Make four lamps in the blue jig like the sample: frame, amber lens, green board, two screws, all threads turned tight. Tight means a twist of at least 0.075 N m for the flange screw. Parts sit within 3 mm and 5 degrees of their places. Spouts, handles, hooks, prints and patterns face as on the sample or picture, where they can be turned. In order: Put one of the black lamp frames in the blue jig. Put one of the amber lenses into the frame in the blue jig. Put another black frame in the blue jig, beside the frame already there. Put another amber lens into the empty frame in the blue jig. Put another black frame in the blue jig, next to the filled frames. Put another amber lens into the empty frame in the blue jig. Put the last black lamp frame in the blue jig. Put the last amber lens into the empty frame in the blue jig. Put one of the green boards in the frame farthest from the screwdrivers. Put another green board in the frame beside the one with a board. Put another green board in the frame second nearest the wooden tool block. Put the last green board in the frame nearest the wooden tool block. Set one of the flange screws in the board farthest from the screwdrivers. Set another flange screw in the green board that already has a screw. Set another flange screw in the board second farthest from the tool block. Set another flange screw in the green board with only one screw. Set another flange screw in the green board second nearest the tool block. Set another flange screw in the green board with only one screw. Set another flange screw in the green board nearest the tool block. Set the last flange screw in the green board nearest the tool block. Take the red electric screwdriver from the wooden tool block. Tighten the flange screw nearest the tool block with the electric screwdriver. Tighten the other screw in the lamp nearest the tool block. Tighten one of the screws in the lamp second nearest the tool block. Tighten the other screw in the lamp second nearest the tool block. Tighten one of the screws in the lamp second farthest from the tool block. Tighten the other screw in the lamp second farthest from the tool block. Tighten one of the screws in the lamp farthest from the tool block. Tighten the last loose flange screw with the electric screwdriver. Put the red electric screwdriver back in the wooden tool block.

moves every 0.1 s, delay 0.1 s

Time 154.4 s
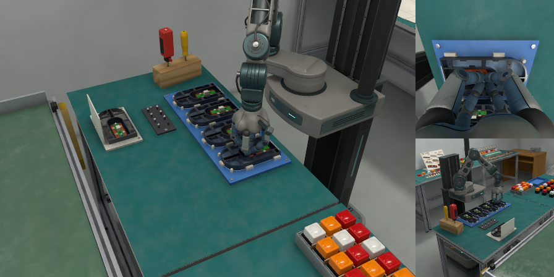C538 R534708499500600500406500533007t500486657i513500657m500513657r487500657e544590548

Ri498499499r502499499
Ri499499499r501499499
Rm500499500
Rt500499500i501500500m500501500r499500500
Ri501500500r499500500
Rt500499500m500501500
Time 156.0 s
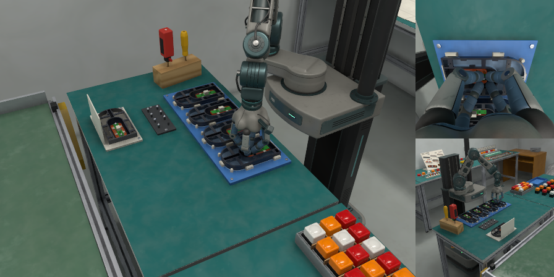C538 R534706499500600500406500533012t500484657i516500657m500516658r484500657e544590549

R492490504
R482494509
R472498515
R462499520
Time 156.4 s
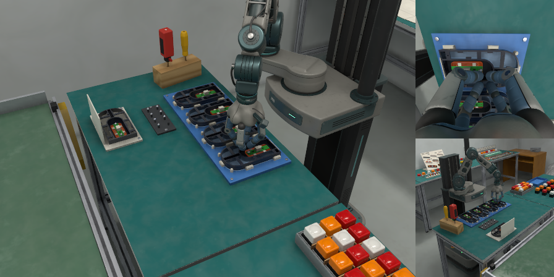C538 R528703502500600500406500533015t500483657i517500657m500517658r483500657e543588552

R456500524e488504514
R452500525
R452500526
R451500525
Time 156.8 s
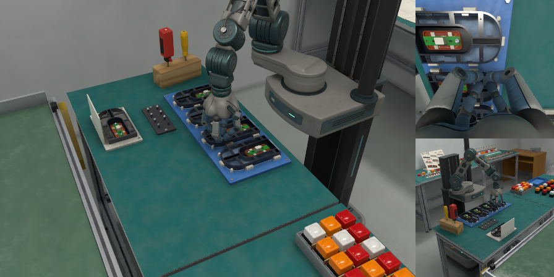C538 R509703513500600500406501533015t500483657i517500657m500517658r483500657e538589558

R451500525
R451500525
R451500525
R452500526
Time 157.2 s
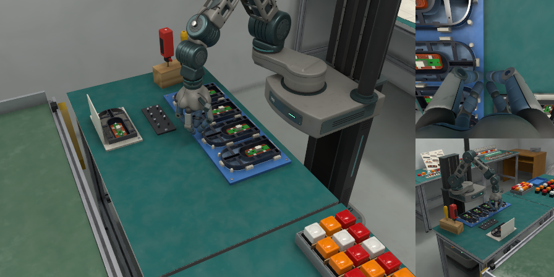C538 R489703524501600500406501533015t500483657i517500657m500517658r483500657e529591562

R452500525
R454500524
R457501522e480513508
R466503518
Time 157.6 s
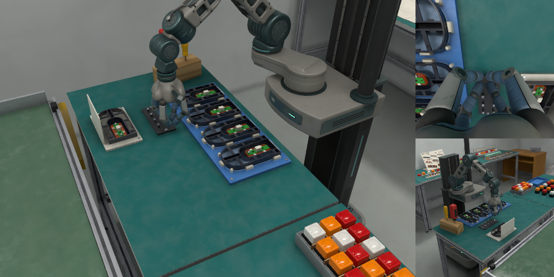C538 R468703535501600500406501533015t500483657i517500657m500517658r483500657e519595566

R476507513
R487513506
R495517502
R498514501
